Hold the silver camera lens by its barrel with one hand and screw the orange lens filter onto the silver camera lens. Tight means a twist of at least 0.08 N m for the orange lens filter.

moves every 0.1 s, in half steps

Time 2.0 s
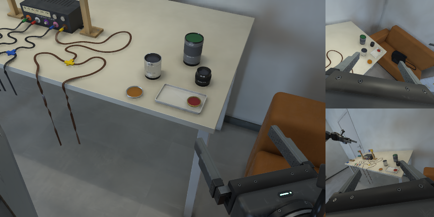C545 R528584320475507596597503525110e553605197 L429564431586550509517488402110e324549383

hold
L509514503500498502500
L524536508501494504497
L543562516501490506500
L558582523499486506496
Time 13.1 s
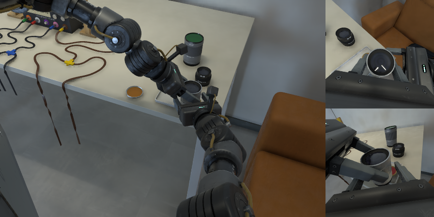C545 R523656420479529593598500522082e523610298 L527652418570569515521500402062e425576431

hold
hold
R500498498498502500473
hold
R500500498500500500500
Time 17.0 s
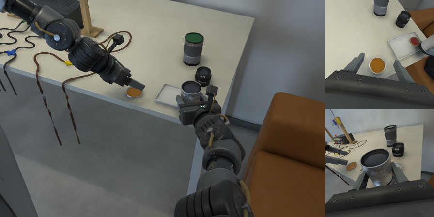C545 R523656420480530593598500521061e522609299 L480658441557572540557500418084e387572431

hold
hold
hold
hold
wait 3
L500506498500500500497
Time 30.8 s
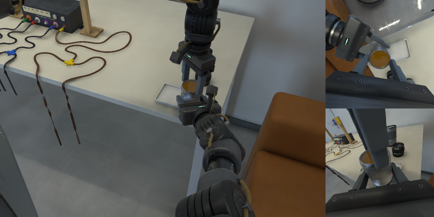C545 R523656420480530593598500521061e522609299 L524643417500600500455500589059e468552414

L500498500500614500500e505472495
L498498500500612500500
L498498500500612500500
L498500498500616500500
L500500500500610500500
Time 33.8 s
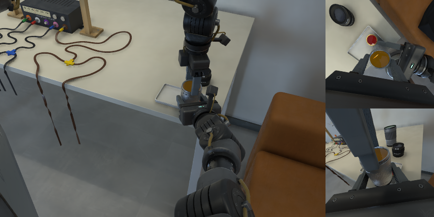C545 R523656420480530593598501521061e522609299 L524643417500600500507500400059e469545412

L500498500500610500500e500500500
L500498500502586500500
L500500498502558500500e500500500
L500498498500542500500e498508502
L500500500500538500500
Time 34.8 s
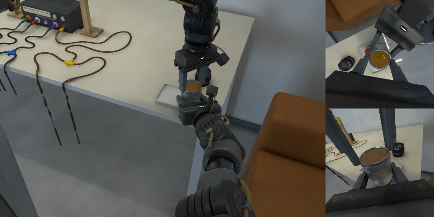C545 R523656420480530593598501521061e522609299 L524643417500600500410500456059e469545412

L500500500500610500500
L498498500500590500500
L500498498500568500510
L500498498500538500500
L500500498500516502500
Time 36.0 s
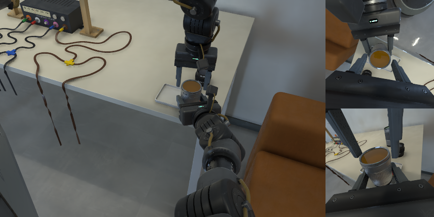C545 R523656420480530593598500521061e522609299 L524643417500600500401500515069e471541410

L500500498500472500500
L500500498500442500500
L500500498500414500500
L500498500502398498500
L500498498502388500500
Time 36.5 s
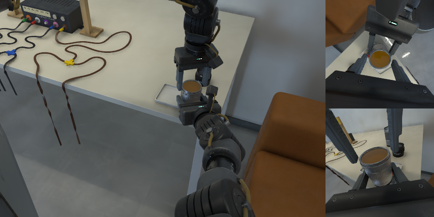C545 R523656420480530593598500521061e522608299 L524643417500600500407500464069e469545412

L498498500500386500500
L500500498500386500500
L500500500500386500500
L500500498500386500500
L500498500502386500500e497516505
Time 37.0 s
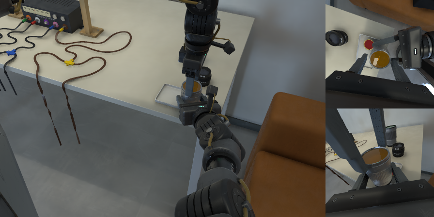C545 R523656420480530593598500521061e522609299 L524643417500600500479500402069e468551414

L498498498502388500500e496508503
L500498498500388500500e500498500
L500498498500386500500e502494500
L500498498500386500500
L500498500500388500500e500498500
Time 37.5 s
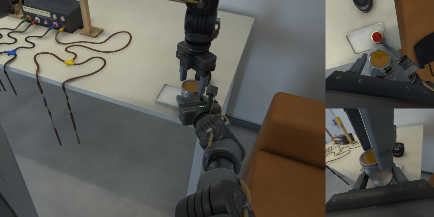C545 R523656420480530593598500521061e522609299 L524643417500600500569500428069e468552414

L498500500500386500500e500496498
L500500498502386500500e501496496
L500500498502386500500
L500498498500386500500e500500500
L498498500500386500500e500498502
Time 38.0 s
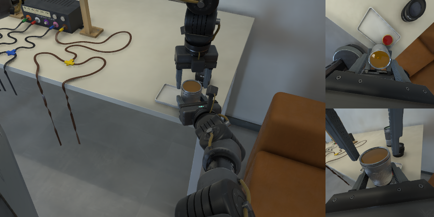C545 R523656420480530593598500521061e522609299 L524643417500600500598500519069e467552414

L500498500500388500500e502496500
L500500498500386500500e502496500
L500498498500386500500
L500498498500388500500e500500500
L498500500500388500500e500496500
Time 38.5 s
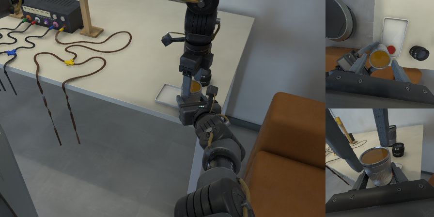C545 R523656420480530593598500521061e522608299 L524643417500600500540500592069e467552414

L500500500500386500500
L500498498500386500500e500496500
L498498498500384500500
L500498498500386500500e500500502
L498500500500390500500
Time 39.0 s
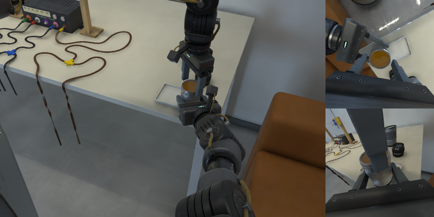C545 R523656420480530593598500521061e522609299 L524643417500600500445500584069e467552414

L500500500500408500500e500504502
L500500498500432500500
L500498498502462500500
hold
L498500498500498500500
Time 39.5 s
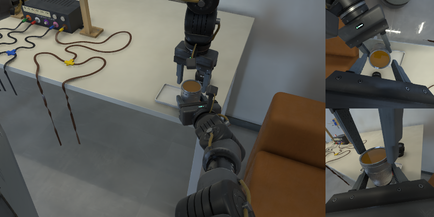C545 R523656420480530593598500521061e522609299 L524643417500600501411500546069e467553415

L500500498500500500486
hold
hold
hold
hold
hold
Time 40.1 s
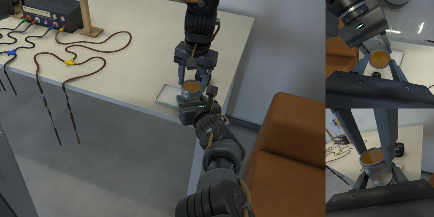C545 R523656420480530593598500521061e522609299 L524643417500600501411500546059e467554414

L500498500500528500500
L500498500500560500500
L500498500500590500500
L500498498500606500500
L500498498500614500500e505472495
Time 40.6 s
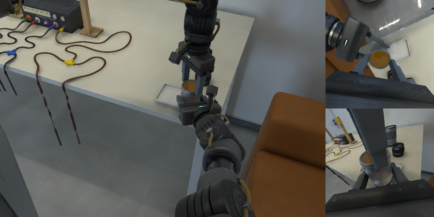C545 R523656420480530593598501521061e522609299 L524643417500600500457500590059e468551414

L500498500500616500500
L500498500500618502500
L498498500500618502500
L500498500500616500500
L500498500500616500500e502494498
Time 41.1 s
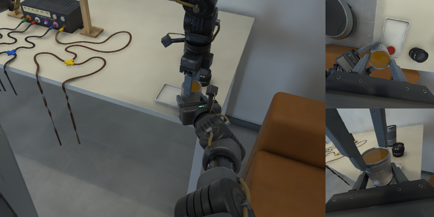C545 R523656420480530593598501521061e522608299 L524643417500600500553500585059e469545412

L500498498500618500500
L498498498500616500500e500504500
L500498498500616500500
L500500500500616500500e500502500
L500498500500616500500e500502500
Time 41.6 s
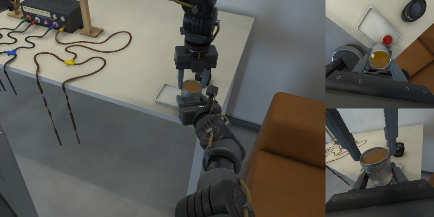C545 R523656420480530593598501521061e522609299 L524643417501600500600499500059e469545412

L498498500500616502500e498504502
L498498500500618502500
L498500498500616502500e504500497
L500498498500616502500e504504497
L500498500500618500500e500504500
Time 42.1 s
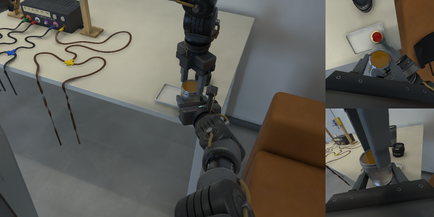C545 R523656420480529593598501521061e522609299 L524643417500600500554500416059e469545412

L500500500500616500500e500500500
L500498500500618500500e500498500
L500498500502616500500e500498500
L500498500500618500500e500500500
L500498500500616500500e500500500
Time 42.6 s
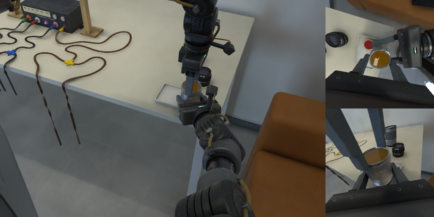C545 R523656420480530593598501521061e522609299 L524643417500600500457500410059e469545412

L500498500500614500500e500498500
L500498500500600500500e498502502
L500498500500584500500
L498500500500566500500
L500498498500554500500
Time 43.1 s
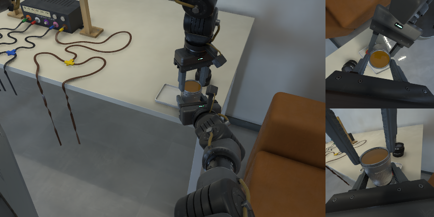C545 R523656420480530593598501521061e522608299 L524644417500600500407500463059e470545412

L500498498500542500500
L500498498500534500500
L498498500500520500500
hold
L500498498500504500500
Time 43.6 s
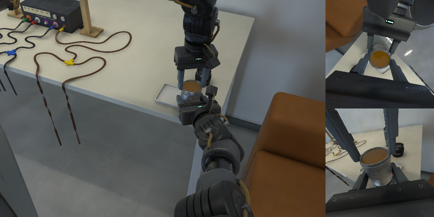C545 R523656420481530594598500520061e522609299 L524643417500600500402500481059e470543412

hold
hold
hold
L500498498500502500517
hold
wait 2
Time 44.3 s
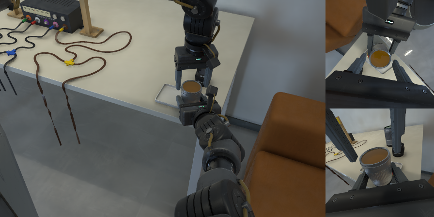C545 R523656420480530593598500521061e522609299 L524643417500600500402500482076e470543411

hold
hold
L498500500500498500500
L498500500500480500500
L500500498500458500500
L500498498500432500500
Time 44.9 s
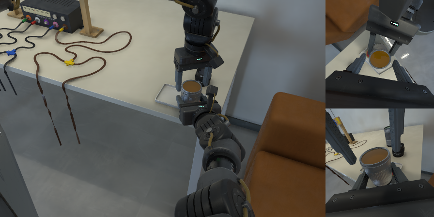C545 R523656420480530593598500521061e522609299 L524644417500600500407500464076e470544412

L500498500502410500500
L498498500502398500500
L500502498500396498500
L502508500498400484500
L504514499499406468500
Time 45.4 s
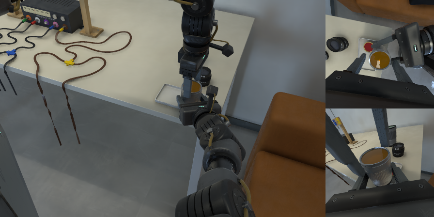C545 R524656420480530593598501521061e522609299 L525645417506600501466503406076e466550415

L504518501499414456500
L506518501496424448500
L508520501493442444500
L510518498495460442500
L508518499499480443500
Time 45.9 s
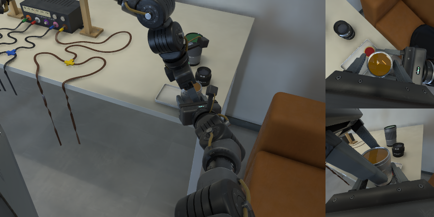C545 R523656420480530593598500521061e522609299 L527649417547588510519501402076e443562428

L506516499506494446500
L504512499509500454500
L502508498509500464478e444544505
L502504498505500477500e470526501
hold
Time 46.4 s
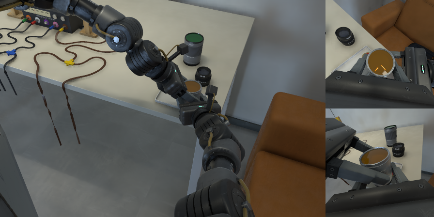C545 R523656420480530593598500521061e522609299 L527652418570570515522500402062e426574431

L502500498502502498500
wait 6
L498502498
hold
hold
hold
R500496500500498500527
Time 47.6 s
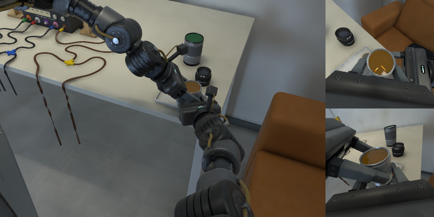C545 R523657420480530594598500520061e522609299 L527652418570569515521500402062e426574431

hold
hold
hold
R499502496500500500500
L502494498
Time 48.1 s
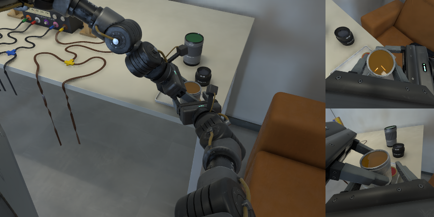C545 R523656420480529593598500521088e522608299 L527653417570570515521500402062e426575431

R502498490500500500503 L493494509500496498500
R506492473 L479492532500492498500
R511486452500500500505 L463490558500486500500
R512478435 L452486578500480500500
R515474427494500499500 L444484592500476500500
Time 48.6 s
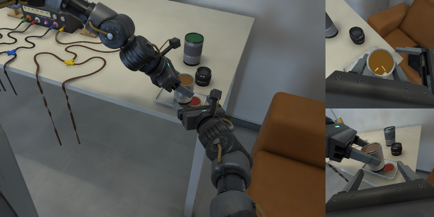C545 R525654412480530593598500521096e530615287 L521651428569570521529500404062e419573432

R513474427483500497500 L440486594500476500500
R512474437473498494500 L438486595502476500500e448480506
R510476450467498493500 L436488597502474500500e454478505
R508480460465498493503 L438492597500474500500
R507484467467500493500 L440498596500474500500
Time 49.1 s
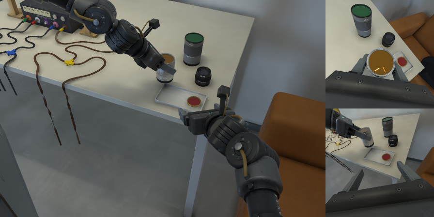C545 R528648397482550585598500521096e543613276 L506649452563570535549500413062e407569434

R506486473470500492500 L445514586500478500500
R505488479477500495500 L456534566502482500500
R502492488486498498500e504480515 L470546543502486500500
L483546523500490500500
R500500498 L493534509500494500500
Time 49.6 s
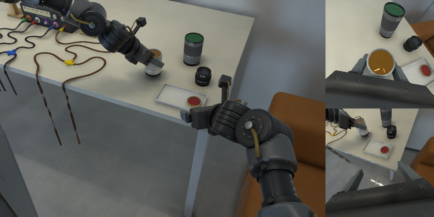C545 R529646393483564575598500521099e546607278 L496657467557570544561500421062e404573433

L496518503
R500498498500500498500 L498506498
hold
L500500498
hold
hold
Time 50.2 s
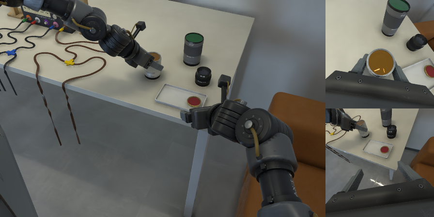C545 R529646393484564575598500521099e546606279 L496660467556569545562500422062e405574432

L500498498
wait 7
L500498500500500500524
hold
hold
hold
hold
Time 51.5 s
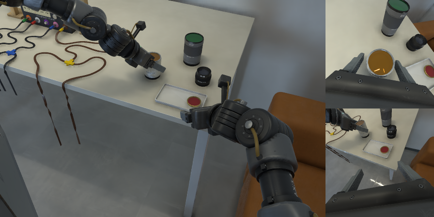C545 R529646393484564575598500521099e546606279 L496660467556569545562500422086e405574432

hold
L497496496
L488482490
L477464481
L463444471
L458432466502500500504
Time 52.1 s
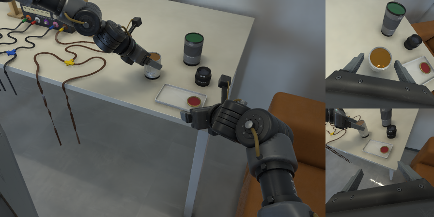C545 R529646393484564575598500521099e546606279 L492653464556569545562500422086e398570433

L456422466502500498500
L461422468501500496508
L465424471503500495500
L470432474503502495500
L477448481
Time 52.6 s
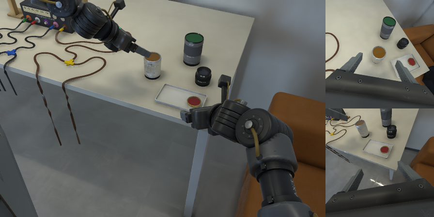C545 R529646393484564575598500521099e546606279 L482635456559567546562500422094e382562431

L484462486502500498500
L491478493
hold
hold
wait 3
L502500500
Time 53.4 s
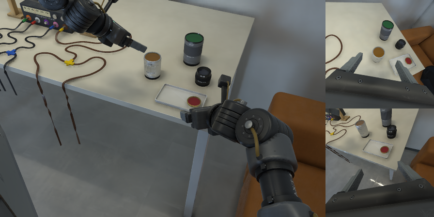C545 R529646393484564575598500521099e546606279 L480630455559566547562500422094e379561430

hold
hold
hold
hold
hold
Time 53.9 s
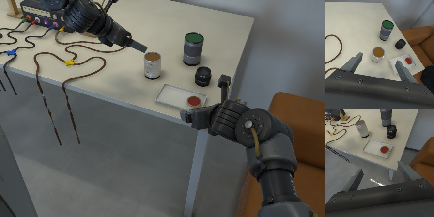C545 R529646393484564575598500521099e546606279 L480630455559566547562500422094e379561430

hold
hold
hold
hold
hold
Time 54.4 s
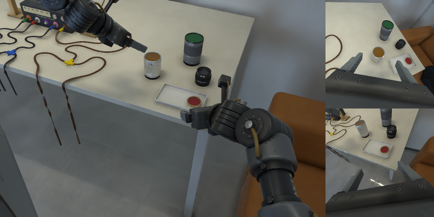C545 R529646393484564575598500521099e546606279 L480630455559566547562500422094e379561430

done
